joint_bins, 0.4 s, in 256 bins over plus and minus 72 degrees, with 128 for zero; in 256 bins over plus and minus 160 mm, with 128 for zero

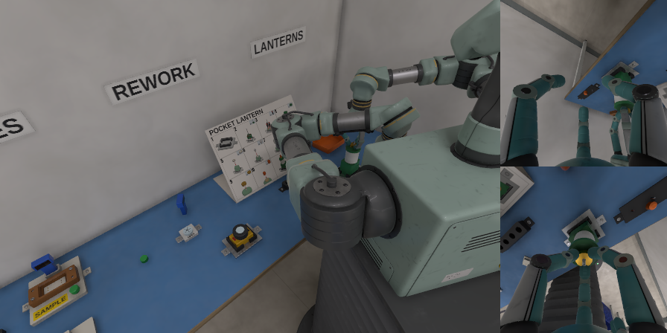R joints 99 29 -101 99 -114 98 -12, 504 -124 150, 0 0 -100, -63 -77 0, 19, tips 0 -17 146, 16 7 146, -14 11 146. L joints 80 -3 -80 123 -157 119 166, 339 -147 171, 26 -32 -91, 11 95 -30, 64, tips 0 40 147, 35 -20 147, -35 -20 146. Torso joints 358. Base. Camera -207 374 717, 77 -10 -63, -21 -97 -10

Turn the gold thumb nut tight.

127 128 129 128 127 130 140 7 129 128 128 128 129 128 127 127 127 128 128 128 128 128 128 128 116 128 128 128 128 128 128 128 128 128 128 128 128 128
